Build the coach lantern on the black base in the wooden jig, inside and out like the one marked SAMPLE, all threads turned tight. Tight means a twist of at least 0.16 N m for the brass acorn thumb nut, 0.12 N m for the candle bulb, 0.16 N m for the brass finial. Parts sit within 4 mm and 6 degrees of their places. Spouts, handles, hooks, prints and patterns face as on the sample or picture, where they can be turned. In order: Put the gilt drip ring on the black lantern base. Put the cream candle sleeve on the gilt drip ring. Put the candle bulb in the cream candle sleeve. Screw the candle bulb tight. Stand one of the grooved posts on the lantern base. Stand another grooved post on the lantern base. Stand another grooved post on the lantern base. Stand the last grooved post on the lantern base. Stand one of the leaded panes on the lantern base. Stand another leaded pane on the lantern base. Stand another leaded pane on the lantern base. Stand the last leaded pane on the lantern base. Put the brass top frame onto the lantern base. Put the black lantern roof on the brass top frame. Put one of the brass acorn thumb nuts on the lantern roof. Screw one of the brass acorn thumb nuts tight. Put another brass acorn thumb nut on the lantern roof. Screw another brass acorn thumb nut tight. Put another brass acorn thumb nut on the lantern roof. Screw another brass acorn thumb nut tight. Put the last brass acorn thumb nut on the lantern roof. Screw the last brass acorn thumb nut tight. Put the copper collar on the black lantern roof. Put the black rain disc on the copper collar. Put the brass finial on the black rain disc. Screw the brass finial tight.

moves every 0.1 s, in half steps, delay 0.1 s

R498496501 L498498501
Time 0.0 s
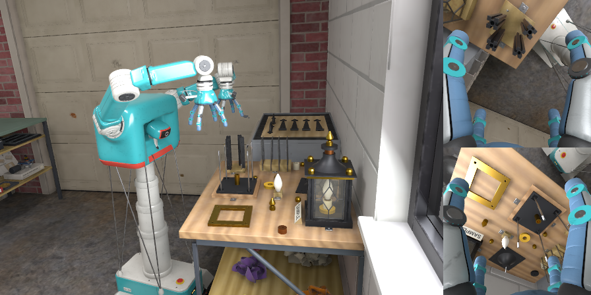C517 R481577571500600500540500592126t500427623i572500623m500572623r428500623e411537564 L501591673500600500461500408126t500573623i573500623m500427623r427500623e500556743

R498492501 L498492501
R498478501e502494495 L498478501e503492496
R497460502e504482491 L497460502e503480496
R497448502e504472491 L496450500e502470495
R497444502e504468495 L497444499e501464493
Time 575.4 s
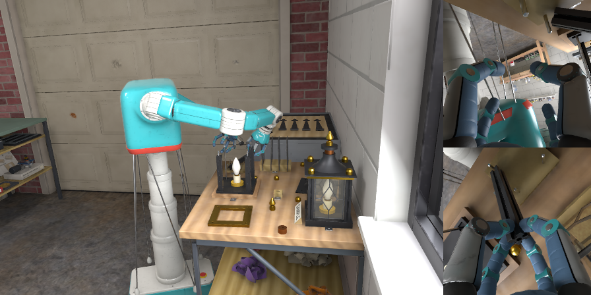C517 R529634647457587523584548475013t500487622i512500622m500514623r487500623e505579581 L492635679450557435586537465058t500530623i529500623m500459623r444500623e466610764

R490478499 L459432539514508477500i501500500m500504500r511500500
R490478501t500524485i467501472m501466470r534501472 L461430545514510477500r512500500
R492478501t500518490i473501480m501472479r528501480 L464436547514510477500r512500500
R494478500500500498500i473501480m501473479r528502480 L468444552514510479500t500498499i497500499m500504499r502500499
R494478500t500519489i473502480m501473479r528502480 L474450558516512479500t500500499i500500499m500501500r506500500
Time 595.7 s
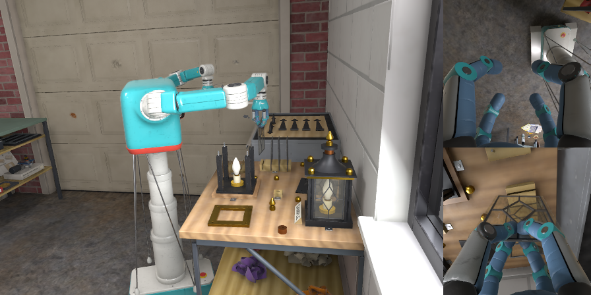C517 R541603662500600500593500536002t500493623i507500622m500508622r492500623e510556597 L475598766500600500577500436050t500531624i532500623m500468623r468500623e426559817

R477442461500534500500
R475446454500534500500
R474452447500534500500
R469456440499534501500
R462458430499532501500
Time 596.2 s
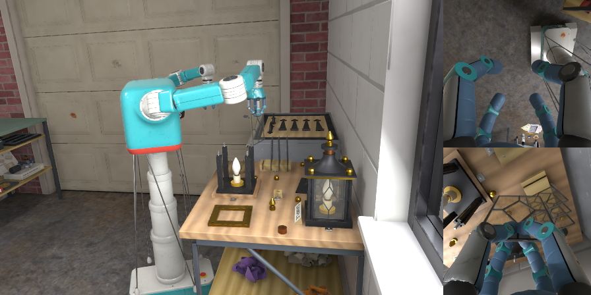C517 R536588651500600500600500505002t500493623i507500622m500508622r492500623e507548586 L475598766500600500577500436050t500531624i532500623m500468623r468500623e426559817

R458460420500532500500
R453460413500532500500
R450458407500534500500
R450458407500534500500i479499485r523499484
R450460407500532503500
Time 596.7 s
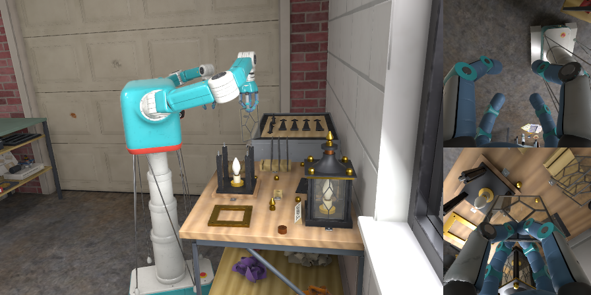C517 R524578629501600500597499474002t500493623i507500622m500508622r492500623e497543565 L475598766500600500577500436050t500531624i532500623m500468623r468500623e426559817

R452462409500532503500
R455466412500534500500i479499485r523499484e424476432
R459474419500534500500i479499485r523499484
R461482426499532501500t500516489i479499485r523499484
R466494437499532501500i479499485r523499484
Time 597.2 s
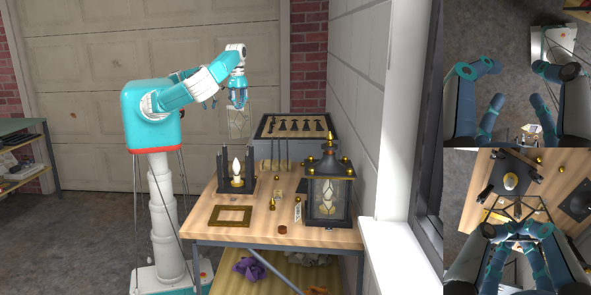C517 R512569605500600501584500446002t500493623i507500622m500508622r492500623e478537546 L475598766500600500577500436050t500531624i532500623m500468623r468500623e426559817

R472504448500532500500i479498485r523498484
R478516459500534500500i479498485r523498484
R483524469500534500500i479498485r523498484
R488528480500530500500i479498485r523498484
R496528490500522500500i479498485r523498484
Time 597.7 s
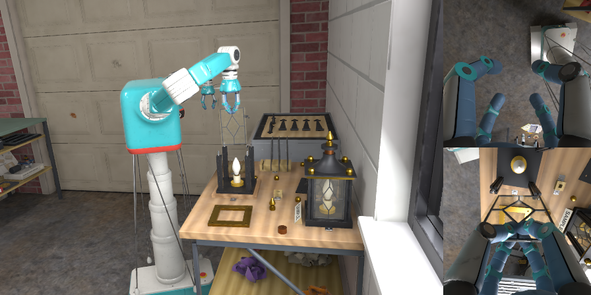C517 R505572592500600500564500423002t500493623i507500622m500508622r492500623e463537537 L475598766500600500577500436050t500531624i532500623m500468623r468500623e426559817

R499520496500514500500i479498485r523498484
R499506499i479498485r523498484
Ri479498485r523498484
Ri479498485r523498484
Ri479498485r523498484
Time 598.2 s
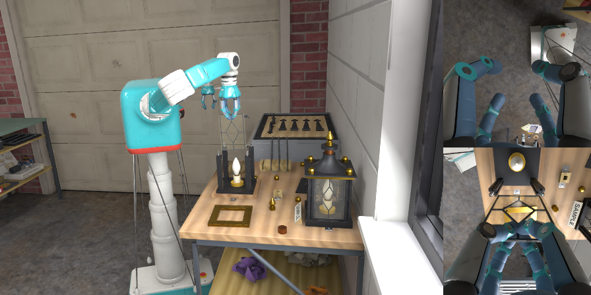C517 R504576591500600500554500416002t500493623i507500622m500508622r492500623e460537535 L475598766500600500577500436050t500531624i532500623m500468623r468500623e426559817

R497504500i479498485r523498484
R494512500i479498485r523498484
R493516502i479498485r523498484
R493516502i479498485r523498484
R496514501i479498485r523498484
R497512500i479498485r523498484
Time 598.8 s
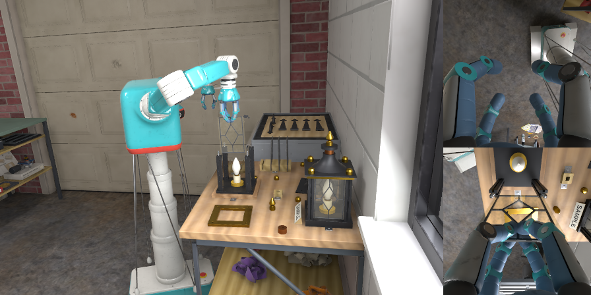C517 R503580591500600500554500416002t500493623i507500622m500508622r492500623e459538535 L475598766500600500577500436050t500531624i532500623m500468623r468500623e426559817

R497510500i479498485r523498484
R497510500i479498485r523498484
R497510500i479498485r523498484
R500510500i479498485r523498484
R500506500i479498485r523498484
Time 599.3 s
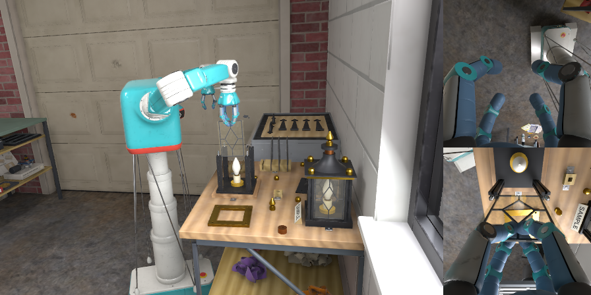C517 R503584591500600500554500416002t500493623i507500622m500508622r492500623e459538535 L475598766500600500577500436050t500531624i532500623m500468623r468500623e426559817

Ri479497485r523497484
Ri479497485r523497484
Ri479497485r523497484
Ri479497485r523497484
R500508500i479497485r523497484
R503522500500500503500i479497485r523497484
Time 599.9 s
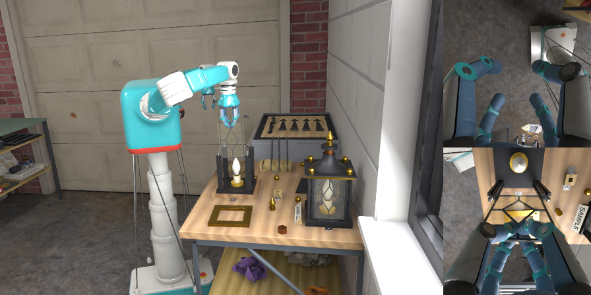C517 R503585591500600500554500416002t500493623i507500622m500508622r492500623e459539535 L475598766500600500577500436050t500531624i532500623m500468623r468500623e426559817

R503542500i479497485r523497484
R504560501500500503500i479497485r523497484
R501572501500500503500i479497485r523497484
R500574500i479497485r523497484
R499576499i479497485r523497484
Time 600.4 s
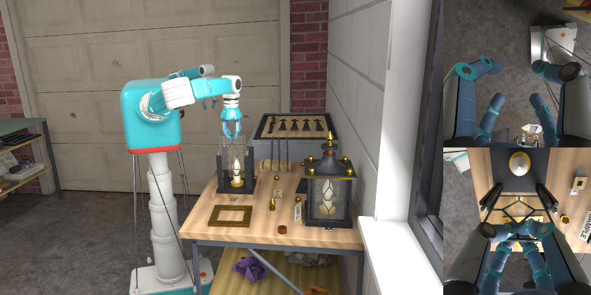C517 R504600591497600500554502416002t500493623i507500622m500508622r492500623e461542534 L475598766500600500577500436050t500531624i532500623m500468623r468500623e426559817

R497576500i479497485r523497484
R499566501i479497485r523497484e513516501
R499554501i479497485r523497484
R500536500i479497485r523497484
R499522499i479497485m499479486r523497484
